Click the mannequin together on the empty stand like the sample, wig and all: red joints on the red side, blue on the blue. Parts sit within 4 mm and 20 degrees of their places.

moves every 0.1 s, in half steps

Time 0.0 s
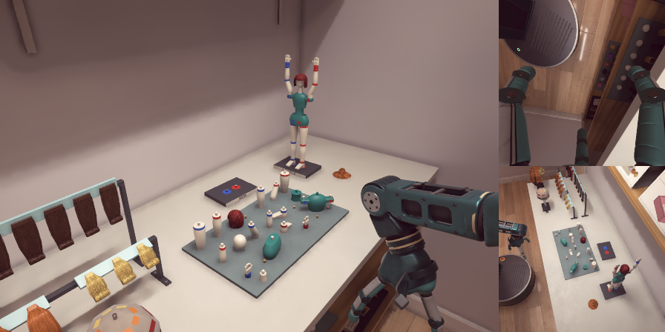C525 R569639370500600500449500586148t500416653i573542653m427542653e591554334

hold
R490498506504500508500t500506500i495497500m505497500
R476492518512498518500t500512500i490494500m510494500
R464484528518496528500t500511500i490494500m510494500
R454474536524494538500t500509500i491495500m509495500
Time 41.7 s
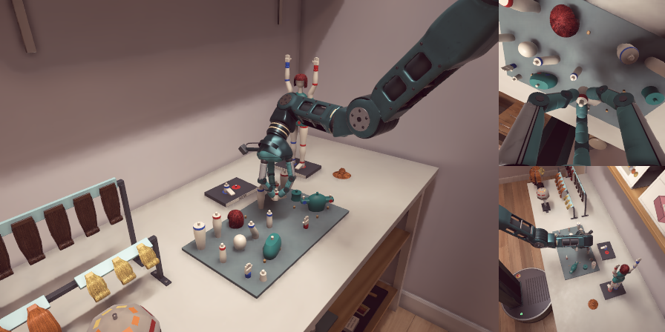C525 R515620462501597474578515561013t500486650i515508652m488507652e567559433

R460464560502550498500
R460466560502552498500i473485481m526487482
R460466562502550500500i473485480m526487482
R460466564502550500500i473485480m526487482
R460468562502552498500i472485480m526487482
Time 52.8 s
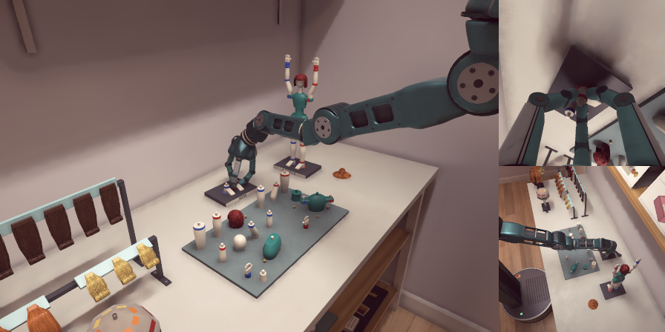C525 R486639509476597491572511432014t500486651i514508651m487507652e552570451

Rt501513493i469485476m529492482
Rt501513493i468485475m529492482
Rt501513492i468485475m529492482
Rt501511494i474488482m523491486
Rt500504498i489495495m510498496
Rt500499500i501500500m499500500
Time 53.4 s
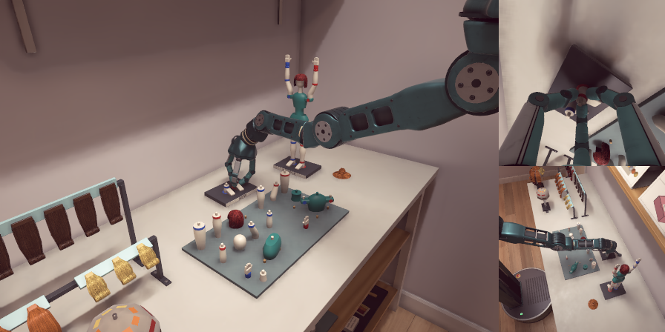C525 R486639509476597491572511432015t500485651i514508652m487508652e552571451

Rt500499500i501501500m499501500
Rt500499500i502501500m498501500
Rt500498500i502501500m498501500
Rt500495500i504503500m495503500
Rt500491500i507504500m492505500
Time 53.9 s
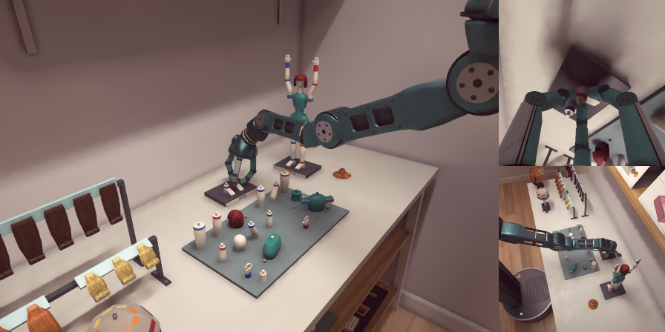C525 R487638509476597491572512432024t500480652i518510652m483510652e552572451

hold
Rt500495501i504502501
R500498498i502501501
R500484500
R500466500
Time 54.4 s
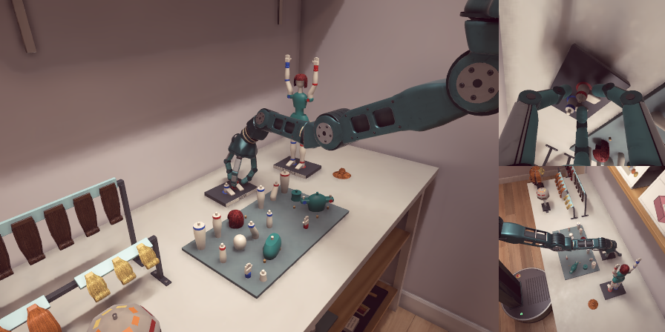C525 R487636509476597491572512432037t500473653i523513653m477513652e552573450

R500450498500496500500
R504444492502492498500
R508450486504482498500
R514460478506470496500
R518470472506462496500
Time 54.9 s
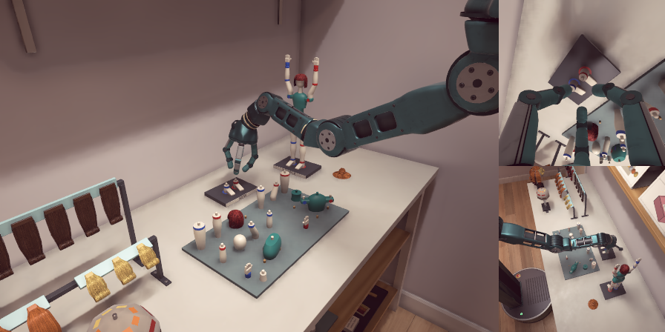C525 R489624506479597491582512445037t500473653i523513653m477513652e554576449

R520476468508458496500
R520480466508456496500
R522482466510454498500
R522484464510454498500
R524486464510454498500
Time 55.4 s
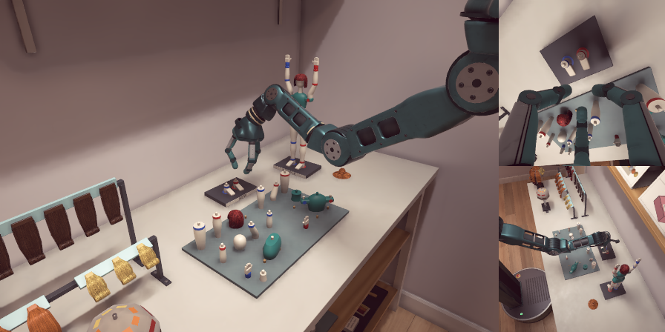C525 R494619497485599493598513483037t500473653i523513653m477513652e557582446

R524486464510454498500
R526488464510454500500
R524490464510452500500
R524490464510454500500
R524492464510454500500
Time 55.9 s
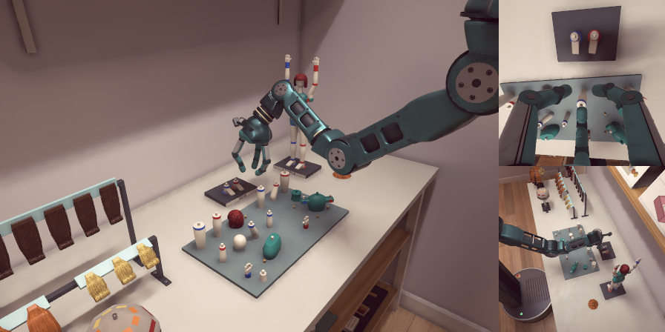C525 R501616487487599498596513526037t500473653i523513653m477513652e560586444

R524494464510456500500
R524500468510458500500
R522504470508462502500
R516512476506470502500
R512520484504478500500
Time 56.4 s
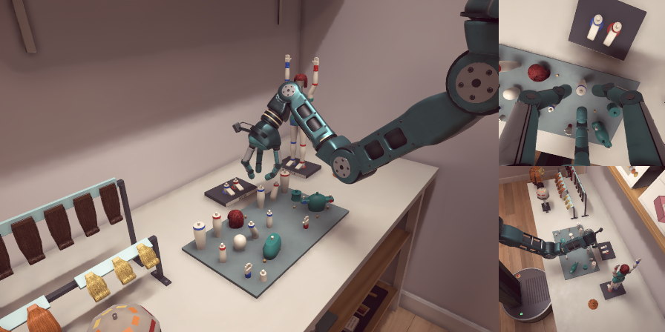C525 R506617480486599502582511557037t500473653i523513653m477513652e562591441

R506528490502486500500
R502532496
R500522500
R500510500
hold
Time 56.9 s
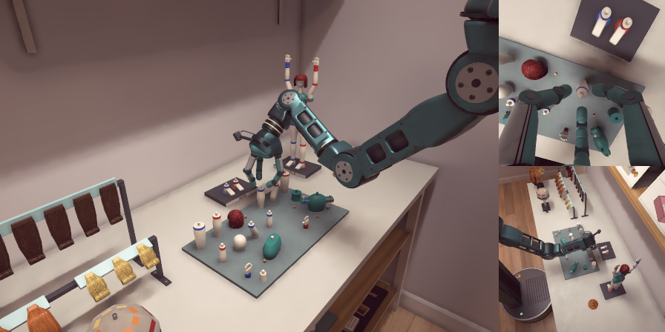C525 R506622479486599502579510560037t500473653i523513653m477513652e563593439

R500500500
R500500500
R500508500
R500518498
R500532498500502498500
R500542500
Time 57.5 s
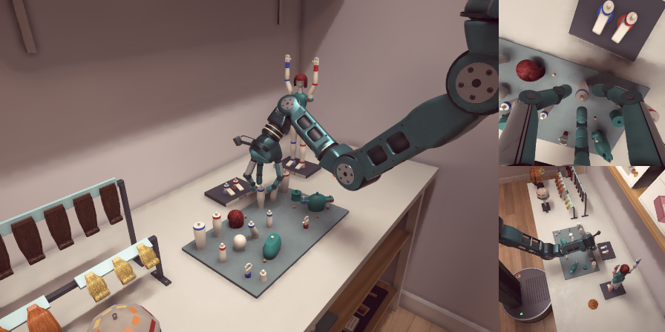C525 R506627479487599502580510559037t500473653i523513653m477513652e564594438

R498550500
R500554500
R500546500
R500532500
R500522500
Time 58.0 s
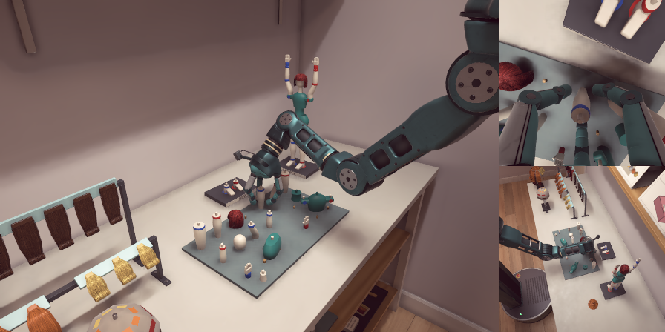C525 R506638479487599502580510559037t500473653i523513653m477513652e565596436

R500518500
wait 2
R500500500
hold
Rt500503500i498499500m501499501
Rt500508500i493496500m506497501
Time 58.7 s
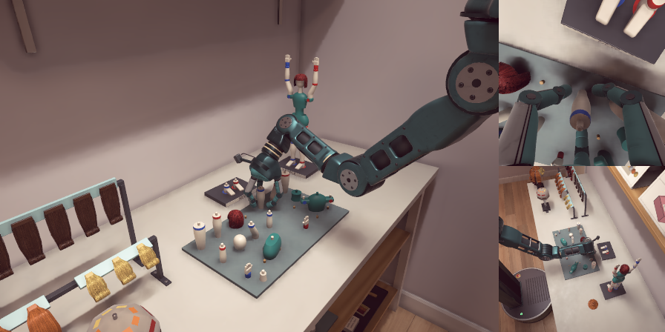C525 R506640479487599502580510559036t500474653i523513653m477513652e566596435

Rt500512500i489494500m510494500
Rt500508500i492495500
Rt500506497i492495496m508495496
Rt500513494i484491491m516491491
R500498500t500518491i479488486m522487486
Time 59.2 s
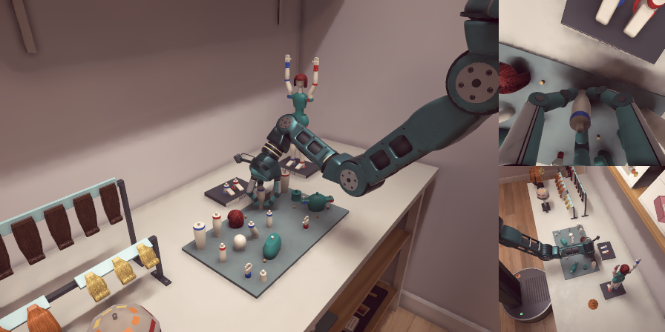C525 R506640479487599502580510559015t500485651i513508652m486508652e566596435

R500484500t500518491i478487486m522487486
R500468500t500516492i481489488m520488488
R498456502t500514493i483490490m518489490
R494452504500504500500
R484454512500510500500
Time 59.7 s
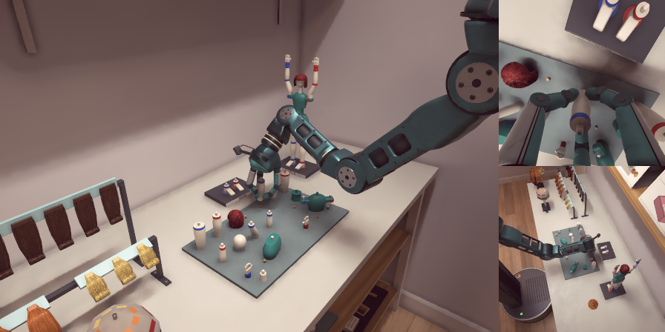C525 R506632479487599502581510558013t500486652i513507651m486508652e565595437

R474462520500516500500
R466472526498522498500
R462478530498526498500t500513493i484491490m517490489
R460482532500528498500m517490490
R460484532500528500500t500514493i483490490m518489489
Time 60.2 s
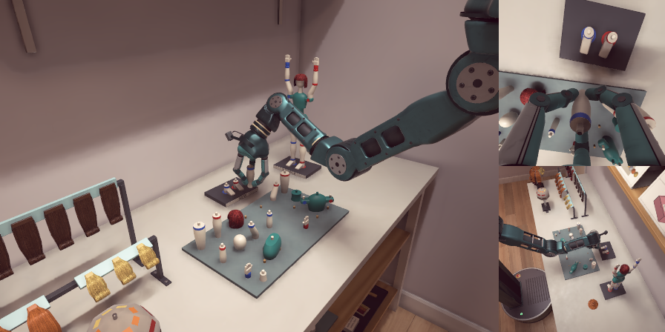C525 R498625486489599504591509541013t500486652i513507651m486508652e558588441

R460484532500528500500
R460486532500530500500t500516492i481489488m520488487
R460488532502530500500t500517491i480488487m521487486
R462490530502530500500t500518490i478487485m523486484
R462490528502530500500
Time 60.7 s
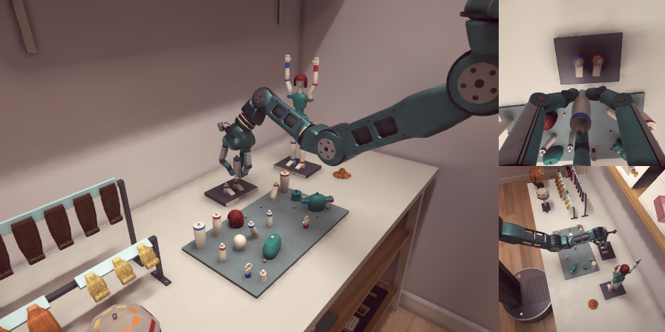C525 R487622495491599506598508516013t500486652i513507651m487508652e552579444

R462492526500528500500
R468498524502526500500
R472502522502524500500
R478514516502520500500
R484520512502514502500
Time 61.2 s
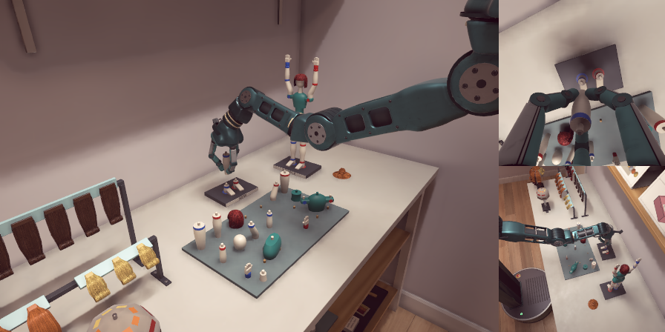C525 R479622501493599509599508493013t500486652i513507651m487508652e546570446

R492528506
R498530504
R500522500500500500500
hold
hold
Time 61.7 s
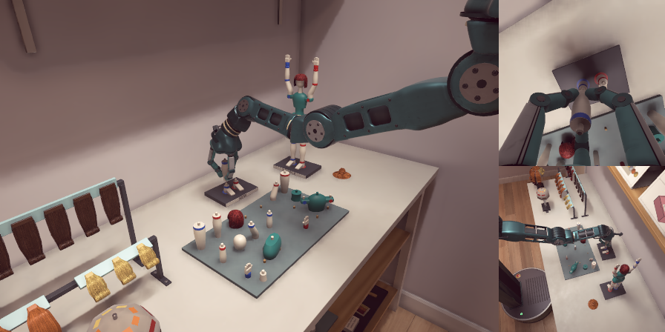C525 R478628502493599509599508490013t500486652i513507651m487508652e545569446

hold
R500502502498512500500
R500506504494522500500
R500508504496518500500
R500508502
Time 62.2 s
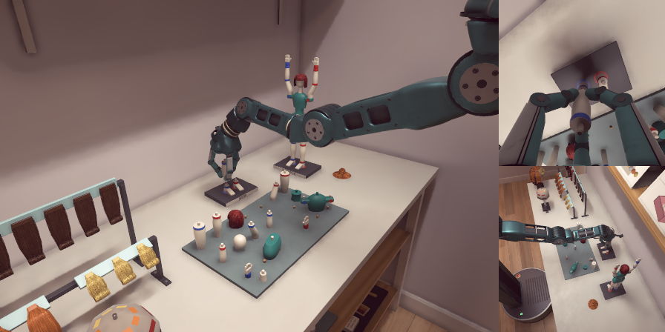C525 R478629502493600507597508479013t500486652i513507651m487508652e545568446

R500510500
R500508500
R500508500
R500508500
R500508500
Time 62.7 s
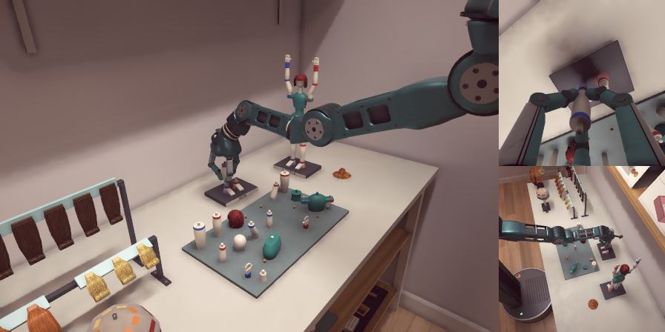C525 R478631502493600507598508479013t500486652i513507651m487508652e544568446

R500508500
R500508500
hold
hold
hold
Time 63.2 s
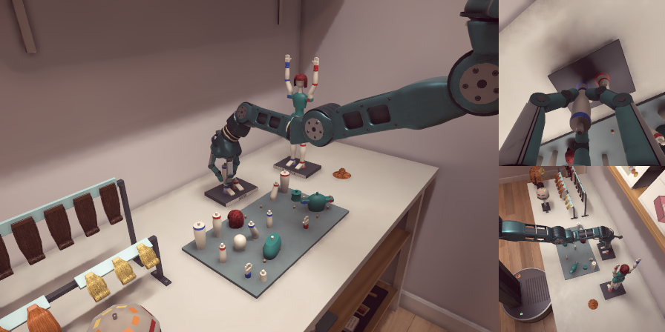C525 R479632502494600507598508479013t500486652i513507651m487508652e544568446

R500508502
R500516502
R500518500
R500520500m524485483
R500522500t500519489i478487485m524485483
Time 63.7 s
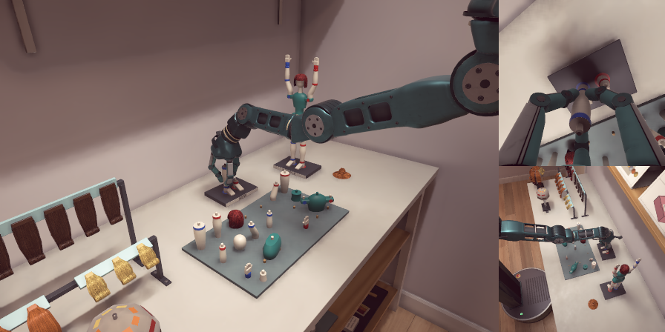C525 R479633502493599508597509479012t500486651i512507651m487508651e544566447

Ri478486485m524485483
Ri477486484m525485482
Rt500519489i477486484m525485482
R500516502i477486484m525484482
R500506502
R500496502
R500494502
hold
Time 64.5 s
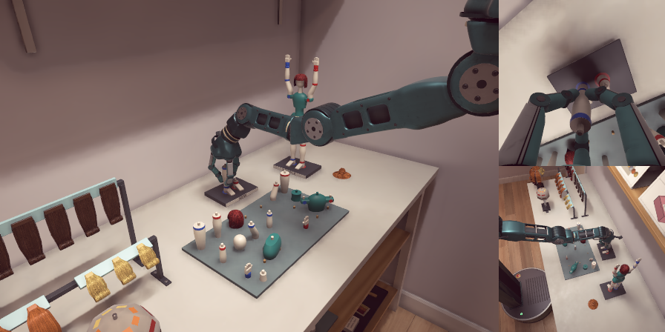C525 R479633502494600507598508479012t500486651i512507651m487508651e544568447

hold
R500494502500500500500t500515492i482489489m520488487
Rt500505498i493496497m507496497
Rt500499500i501500500m499500500
hold
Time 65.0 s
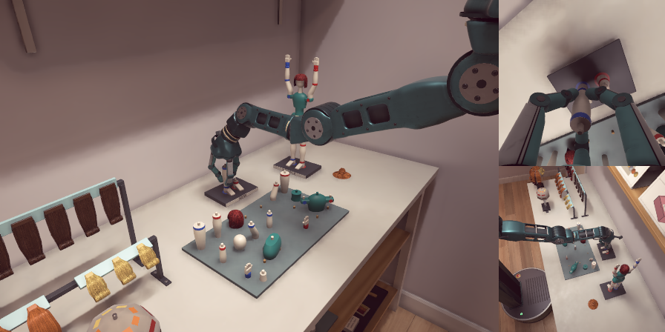C525 R479633502494600507598507479014t500485652i513508652m486508652e544567447

Rt500499499i501501499m499501499
Rt500498499i502501499m499500499
Rt500494500i505503500m496502499
Rt500490501i508505501m493504500
Rm493504500
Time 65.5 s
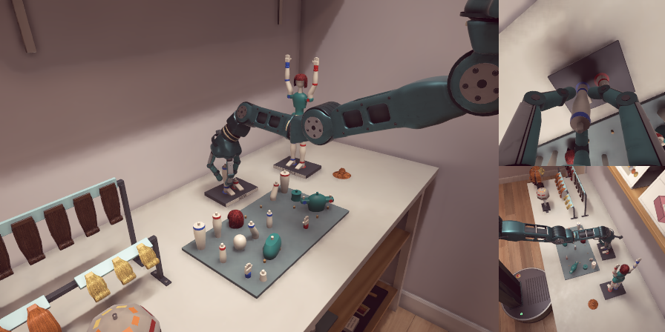C525 R479632502494600507598508479027t500478652i518511652m480511652e544567447

Ri505503501m496502501
Rt500498500
hold
R500498498
R500476498
R500450500
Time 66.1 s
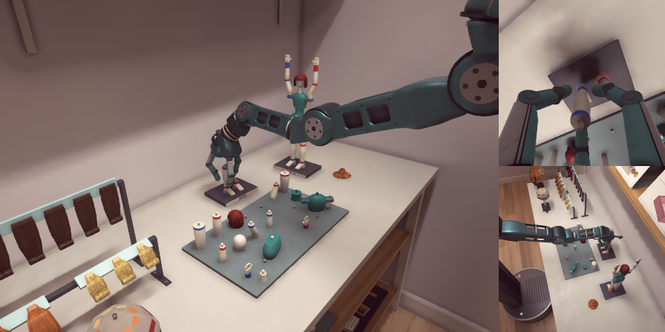C525 R479630502494600507598508479037t500473652i523513652m476514653e544568446

R500424502
R500414494500498500500
R500418462500492496500
R497438422500486492500
R493468392500482494500
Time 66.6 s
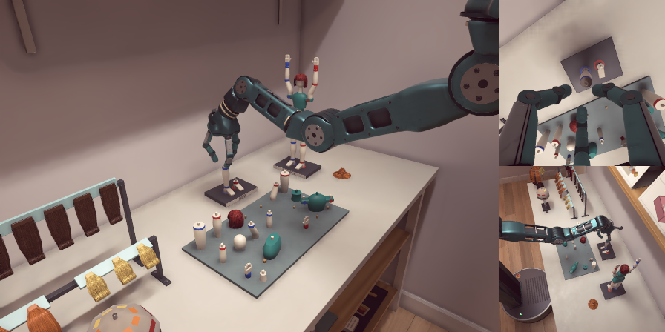C525 R478611495495600507599506485037t500473652i523513652m476514653e544572443

R491492376498480496500
R491506370500480498500
R493510370500480500500
R497514372502480504500
R497516380502482506500
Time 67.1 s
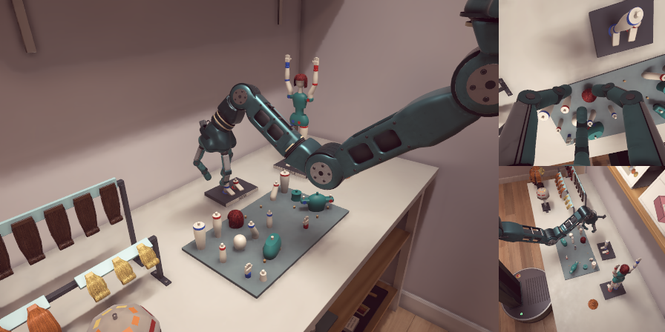C525 R476611462494599508600506502037t500473652i523513652m476514653e545588426

R499524394502484506500
R499532416500488504500
R502542448500492502500
R500546478500496502500
R500532494
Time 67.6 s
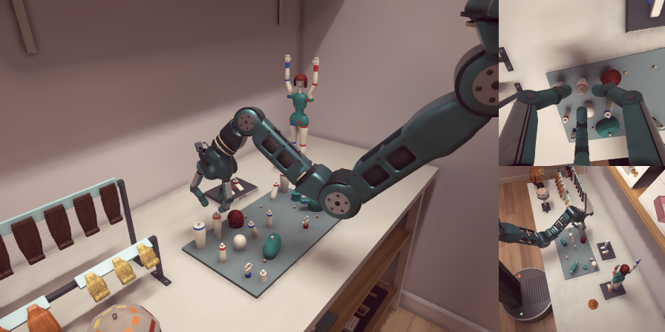C525 R476620444489599509599510512037t500473652i523513652m476514653e550598415

hold
hold
hold
R500508502t500497500i502501500m498501500
R500520502
R500534502i502501500
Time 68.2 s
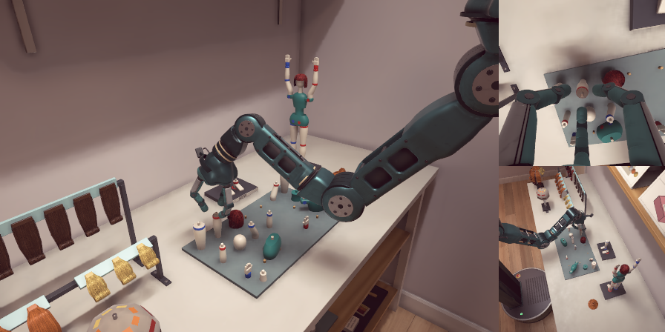C525 R476623444489599509599510512040t500471652i524514652m475514653e551599414

R500542500
R500544500
R500538500
R500528500
R500520500
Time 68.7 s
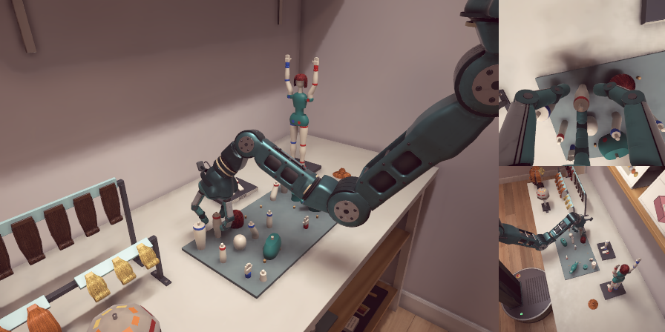C525 R476633444489599509599510512042t500470652i525515653m475515653e554601413

R500510500
hold
R500500500
hold
Rt500502500i497499500m503498500
Rt500508500i493496500m507496500
Rt500511500i490494500m511494500
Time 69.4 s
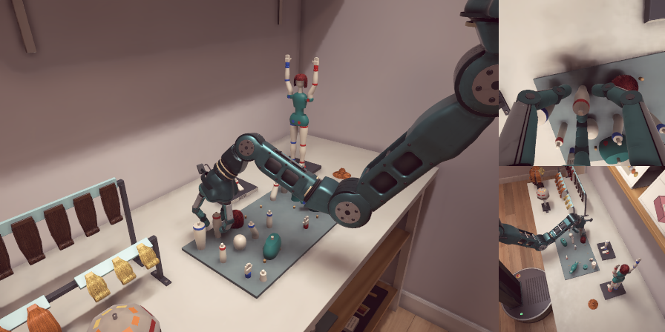C525 R476634444489599509599510512033t500475652i522512653m479512653e555602412

Rt500511500i490494500m510494500
Rt500503499i495497498m505497498
Rt500509496i487492493m513492493
R500498500t500516492i479488487m521488487
R500484500t500519490i476486484m524486484
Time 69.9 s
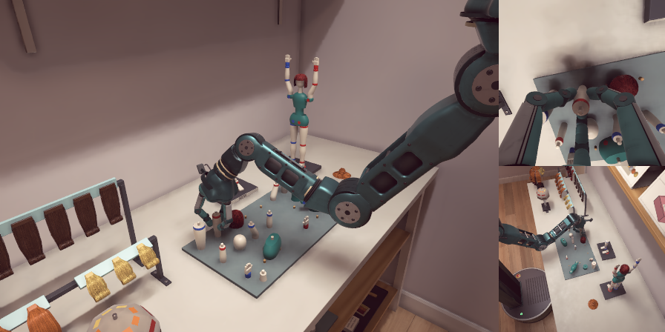C525 R476634444489599509599510512017t500483651i514508651m486508652e555602412

R500468500t500519490i475486483m525485483
R500454506t500519490
R502450514500502498500
R504452536498506498500
R508462558498510498500
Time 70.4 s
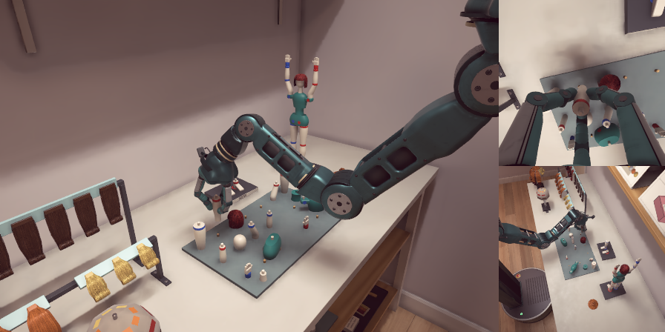C525 R476623449490599508599509509016t500483651i514508651m486508651e551598416

R513468580498514496500
R515474590498514496500
R519478596498516496500
R523482596500518496500
R525482598500518496500
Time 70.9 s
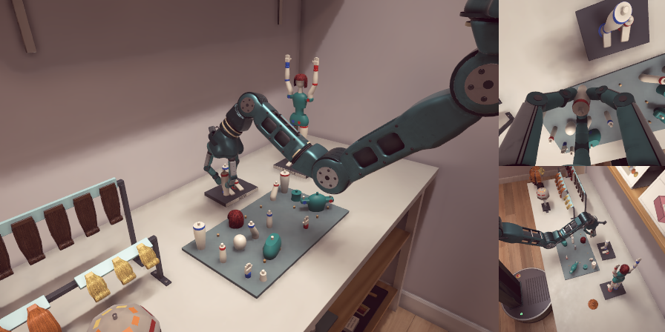C525 R481617470494600508600506496016t500483651i514508651m486508651e548590428

R525482598498518496500
R527482596498518496500
R527486594500520496500
R525488588502520498500
R521492584504518500500
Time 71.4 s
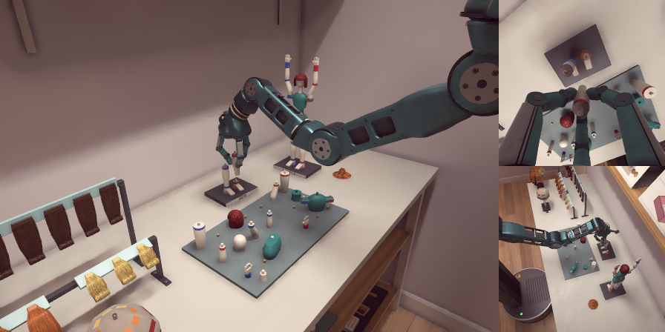C525 R488613497499600507597503477016t500483651i514508651m486508651e548579442

R508502574504518502500
R496514562504518504500
R484524540504514508500
R480532524506508508500
R486534510504504506500
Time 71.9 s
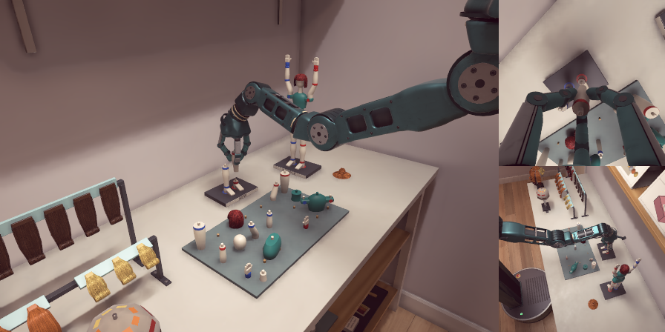C525 R487617509496599510594507467016t500483651i514508651m486508651e548572447

R494530502
R500520498
hold
R500500500
hold
R500500500
R500506500502500500500
